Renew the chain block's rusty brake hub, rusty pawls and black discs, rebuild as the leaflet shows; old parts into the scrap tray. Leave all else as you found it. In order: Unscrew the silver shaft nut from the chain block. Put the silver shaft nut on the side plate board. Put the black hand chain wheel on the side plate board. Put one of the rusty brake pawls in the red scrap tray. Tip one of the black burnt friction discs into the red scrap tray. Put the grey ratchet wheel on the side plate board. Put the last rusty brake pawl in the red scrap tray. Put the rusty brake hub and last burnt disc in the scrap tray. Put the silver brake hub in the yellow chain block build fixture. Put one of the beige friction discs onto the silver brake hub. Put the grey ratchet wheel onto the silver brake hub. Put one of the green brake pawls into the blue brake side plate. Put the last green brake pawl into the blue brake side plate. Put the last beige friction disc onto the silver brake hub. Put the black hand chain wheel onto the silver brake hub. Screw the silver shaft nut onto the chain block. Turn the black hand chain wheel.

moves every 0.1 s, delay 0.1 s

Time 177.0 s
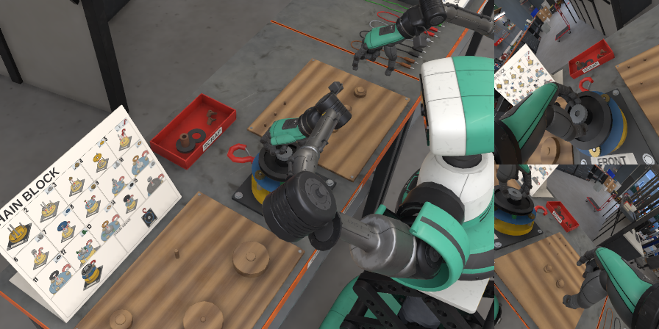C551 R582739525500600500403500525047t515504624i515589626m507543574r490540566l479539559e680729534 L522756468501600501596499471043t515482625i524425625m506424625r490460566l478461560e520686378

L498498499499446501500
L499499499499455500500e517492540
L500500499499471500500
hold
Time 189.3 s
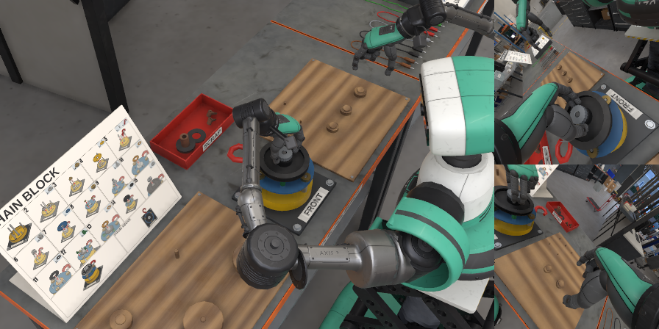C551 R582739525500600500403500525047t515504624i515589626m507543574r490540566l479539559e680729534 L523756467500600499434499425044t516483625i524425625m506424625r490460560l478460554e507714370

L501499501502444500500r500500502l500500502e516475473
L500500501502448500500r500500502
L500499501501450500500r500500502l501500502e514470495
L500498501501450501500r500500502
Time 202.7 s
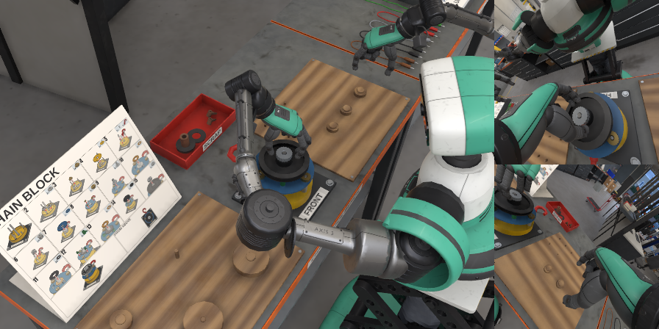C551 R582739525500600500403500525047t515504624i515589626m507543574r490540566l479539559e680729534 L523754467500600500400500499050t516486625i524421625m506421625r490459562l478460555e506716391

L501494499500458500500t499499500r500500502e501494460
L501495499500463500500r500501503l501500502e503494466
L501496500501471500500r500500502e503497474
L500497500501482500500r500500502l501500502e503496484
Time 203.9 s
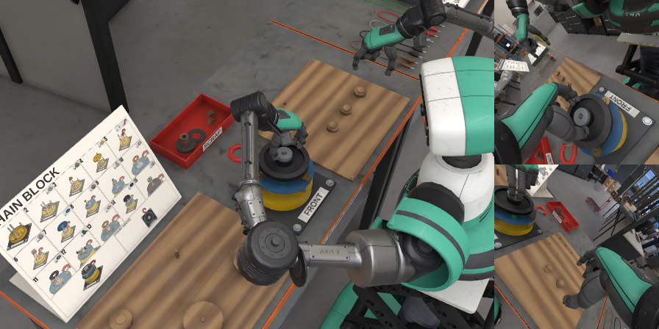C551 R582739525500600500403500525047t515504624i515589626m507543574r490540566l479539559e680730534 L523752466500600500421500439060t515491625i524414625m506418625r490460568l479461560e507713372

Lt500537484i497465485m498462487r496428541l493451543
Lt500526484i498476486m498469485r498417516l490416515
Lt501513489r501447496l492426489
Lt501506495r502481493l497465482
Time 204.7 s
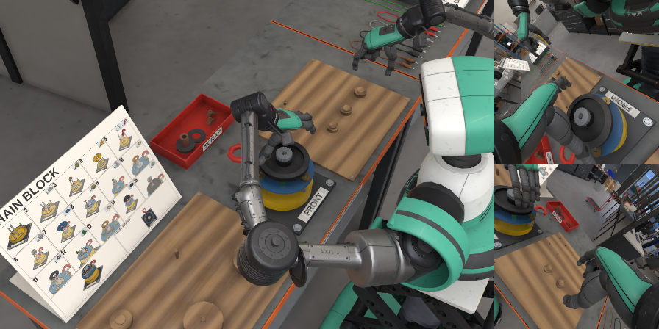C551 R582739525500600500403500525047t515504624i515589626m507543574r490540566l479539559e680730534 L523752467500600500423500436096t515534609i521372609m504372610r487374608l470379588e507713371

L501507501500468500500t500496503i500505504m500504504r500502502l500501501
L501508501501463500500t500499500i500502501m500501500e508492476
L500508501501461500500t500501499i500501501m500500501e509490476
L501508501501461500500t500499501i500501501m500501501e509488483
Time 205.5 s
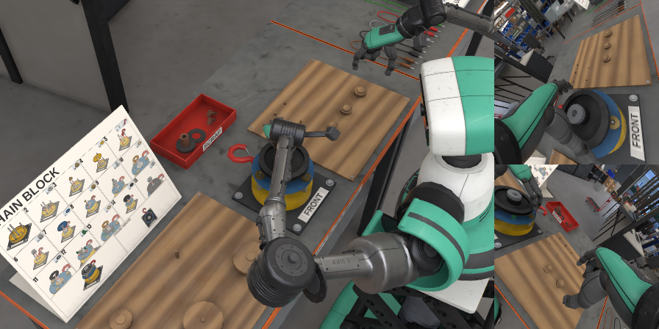C551 R582739525500600500403500525047t515504624i515589626m507543574r490540566l479539559e680730534 L523760467500600500506500400096t515528613i521379614m504378615r487377611l471381591e512707359

L500515500t500501499i500501500
L500506500t500496503i500503502m500502501
Lt500489506i499506503m500504501
Lt500495503i500503502m500502501r500507505l501505505
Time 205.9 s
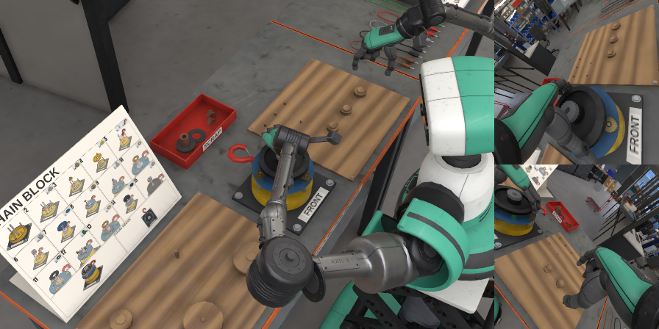C551 R582739525500600500403500525047t515504624i515589626m507543574r490540566l479539559e680730534 L523765467501600500511500401096t515528614i521381615m504379615r487377611l471381591e512708359

Lt500503498i500497499m500499501r500502501l501500500
Lm500502503r500506504l501504504
Lm500504503r500505503l500505504
Lm500505503
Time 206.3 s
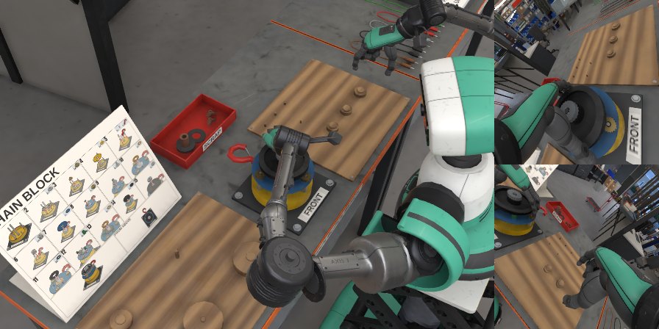C551 R582739525500600500403500525047t515504624i515589626m507543574r490540566l479539559e680730534 L523765467500600500511500401096t515530613i521379615m504381618r487382615l472385594e512708359

Lm500505504r500505503l500505504
Lm500505503r500504503l500505504
Lt500492504i500506503m500502500r500501501l500501501
Lt500480509i499513505m500506500
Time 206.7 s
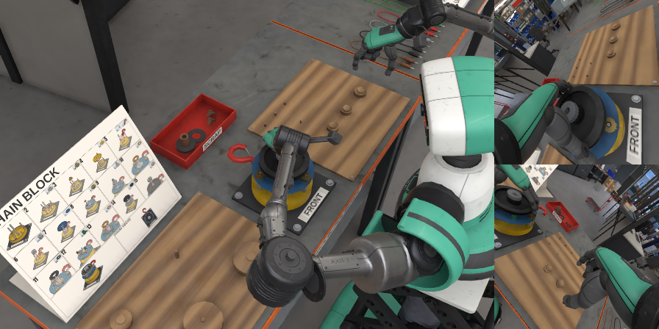C551 R582739525500600500403500525047t515504624i515589626m507543574r490540566l479539559e680730534 L523765467500600500511500401096t515530613i521379615m504384621r487388619l472392600e512708359

Lt501468512i499519507m500510501
Lt501470510i499516505m500512502
Lt501468508i499520507m500516504r500504502l500502501
Li499520507m501517504r500508503l500503502
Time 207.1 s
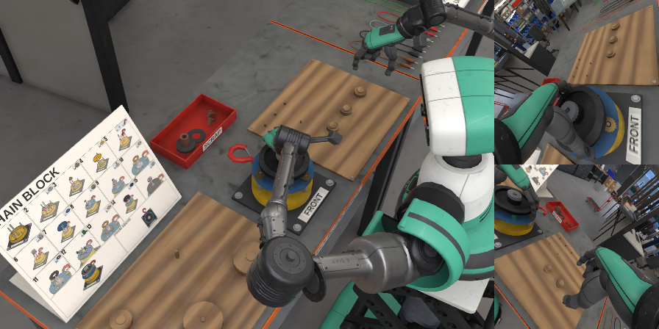C551 R582739525500600500403500525047t515504624i515589626m507543574r490540566l479539559e680730534 L523765467500600500511500401096t515522618i521384617m504384620r487387618l472390599e512707359

hold
Lt500470507r501508502
hold
hold
L500500499500511500500
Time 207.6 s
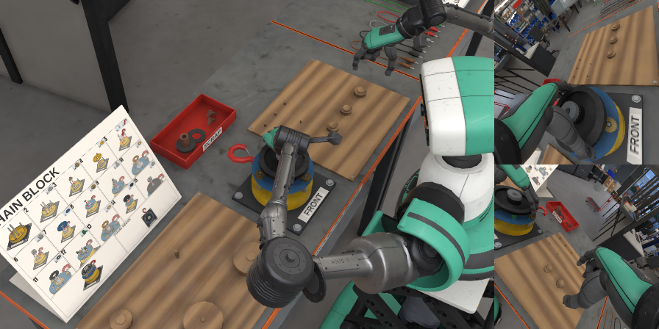C551 R582739525500600500403500525047t515504624i515589626m507543574r490540566l479539559e680730534 L523764467500600501511501401096t516522618i522385618m504385621r487389619l472393600e512708359

L500499499499524500500t498471507m501517503r501506502
L500499499499538500500e491524504
Re499500501 L501500498499547500500t492472506i500521506e488531514
L500500497499553500500
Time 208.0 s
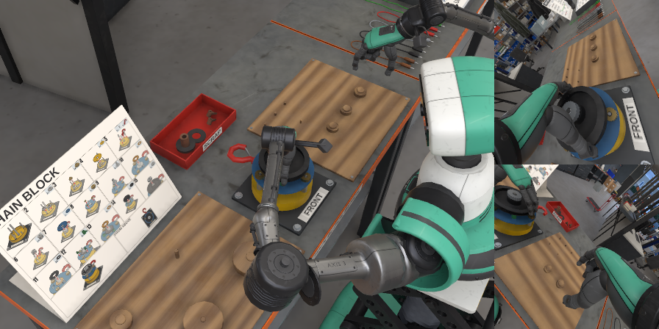C551 R582739525500600500403500525047t515504624i515589626m507543574r490540566l479539559e680730534 L523764467500600501475501403096t520521618i520385618m503386621r486390620l472393600e510712359

L500500498499556500500t490473506r503506502
L499500498499558500500t488473506
L499501498498559500500t484473505m504515503r504507502e493506549
L498501498499560501500t482473505i502520506m505515503
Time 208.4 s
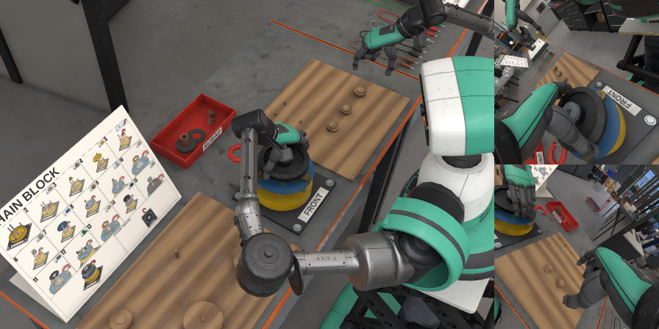C551 R582739525500600500403500525047t515504624i515589626m507543574r490540566l479539559e680730534 L523764467500600501417501444096t523522618i520385618m501388621r486390620l472393600e505721370

L497501500499560501500t479473505
L497502500499555500500e503498552
L498502501498548500500t481473505r503508502
L498501501499532500500
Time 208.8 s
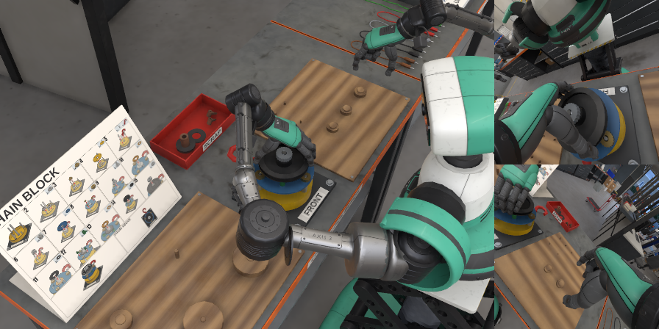C551 R582739525500600500403500525047t515504624i515589626m507543574r490540566l479539559e680729534 L522763466500600501401500514096t519522618i522387619m503388622r487390620l472393600e505722389

L499502501499516500500
L499502499
hold
hold
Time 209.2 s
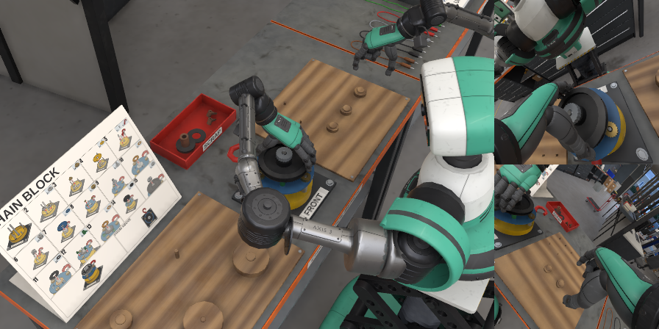C551 R582739525500600500403500525047t515504624i515589626m507543574r490540566l479539559e680730534 L522763466499600501405499532096t514523618i522387619m504388622r487391620l472393600e506721396

L499502501499505499500t491481505i500511504m502509502r502504501
L499502501499507499500t499496502i500502501m500502501r500501500e502497507
L499502500499508500500t501501500i499499500m499500500r500499500l500499499
L499502500499508500500t500501499i500499499m500499499r500499499l500498499
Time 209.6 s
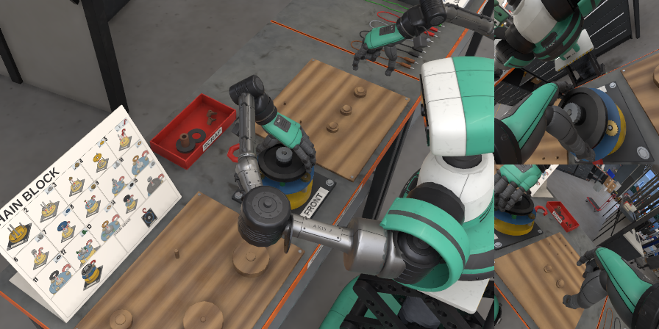C551 R582739525500600500403500525047t515504624i515589626m507543574r490540566l479539559e680730534 L522763466500600501407500536096t514525617i522386619m503387622r487390620l472393600e506721396

L499502500499507500500t499501498i500499498m501498498r500498499l500497498
L499501500499507500500t496501498i500498498m501498498r500498498l500497498
L499500499499506500500t501505495i500493494m501492494r501492495l500492493
L500498500500502500500t496510490i500486489m500487489r501485489l499488489
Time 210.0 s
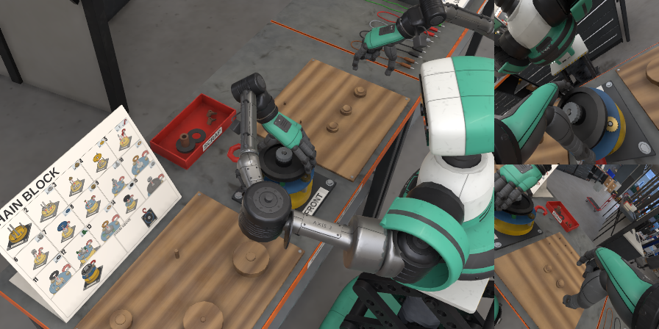C551 R582739525500600500403500525047t515504624i515589626m507543574r490540566l479539559e680730534 L522764466500600500410500545096t514527615i521383616m504384620r487387618l472390598e507720399

L500488500500488501500t501507493i500489492m500489492r500487491
L500477499500473501500t501502497i500495497r500492494
L498469495500460500500t502499501i500501502l499496496e496488466
L496467489501455500500r500499499e497486454
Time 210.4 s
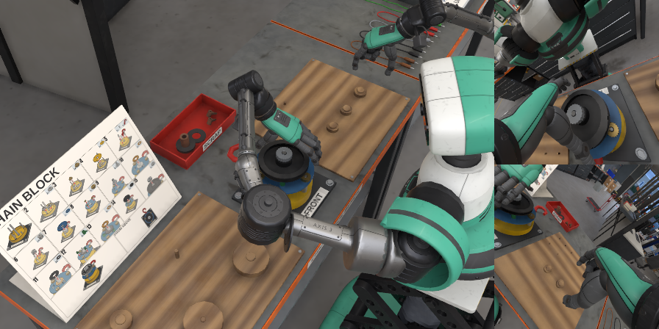C551 R582739526500600500403500525047t515504624i515589626m507543574r490540566l479539559e680730534 L522758466500600500403500524096t515535607i521371608m504372611r488373608l471379589e506719396

L491469480501452500500t500499501e500486441
L486472471501453499500
L482476460500460499500
L480480452500470499500
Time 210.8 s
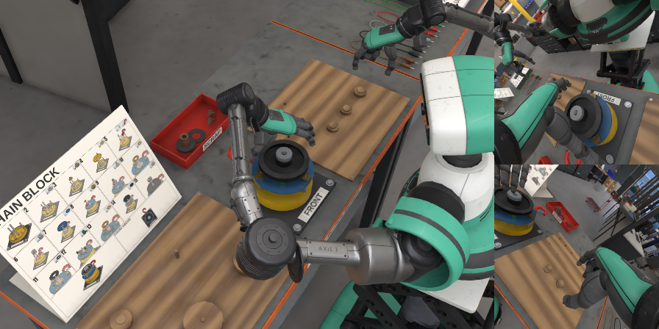C551 R582739525500600500403500525047t515504624i515589626m507543574r490540566l479539559e680729534 L518746458500600500408500460096t515534609i521373610m504372611r488373607l470377586e506714374

L480484447500483500500
L480488445e516506455
L481490445500499500500e516505463
L481491446
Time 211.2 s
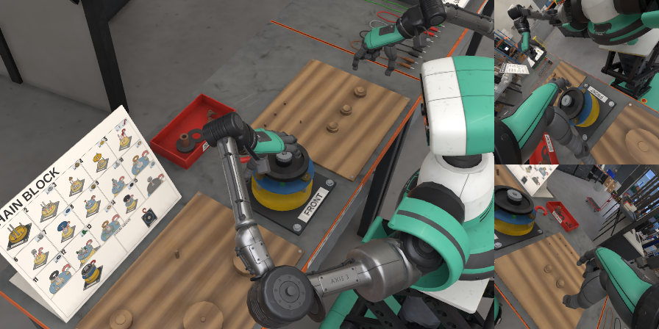C551 R582739525500600500403500525047t515504624i515589626m507543574r490540566l479539559e680729534 L509740437500600501419500442096t515534609i521373610m504372611r488372607l470377586e512717352

L484492453
L487493463
L493496479
hold
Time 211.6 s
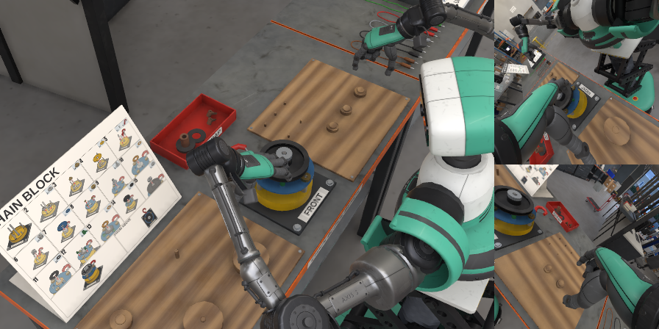C551 R582739525500600500403500525047t515504624i515589626m507543574r490540566l479539559e680730534 L504737419500600501419500441096t515534609i521373610m504372611r488372607l470377586e518720341

L499500500499500500500
hold
hold
hold
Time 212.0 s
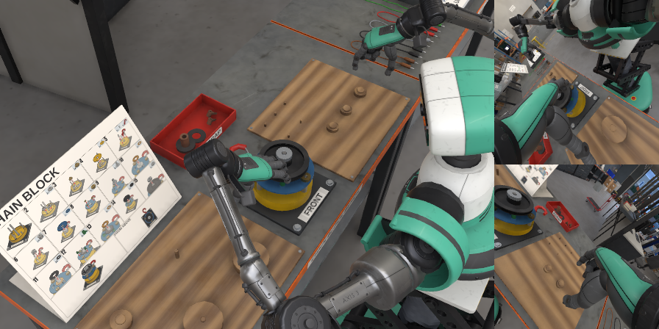C551 R582739526500600500403500525047t515504624i515589626m507543574r490540566l479539559e680730534 L503737419500600500419500441096t515534609i521373610m504372611r488372607l470377586e518720340

hold
hold
hold
hold
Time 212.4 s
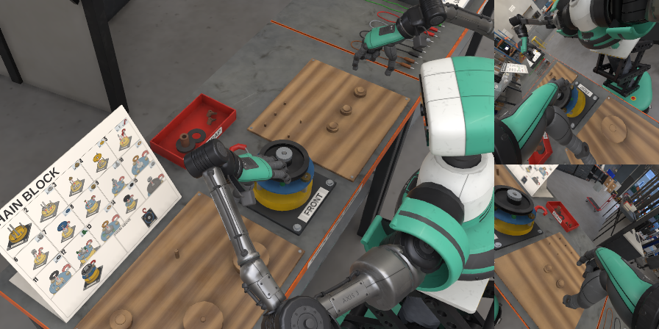C551 R582739525500600500403500525047t515504624i515589626m507543574r490540566l479539559e680730534 L503737418500600500419500441096t515534609i521373610m504372611r488372607l470377586e518720340

hold
hold
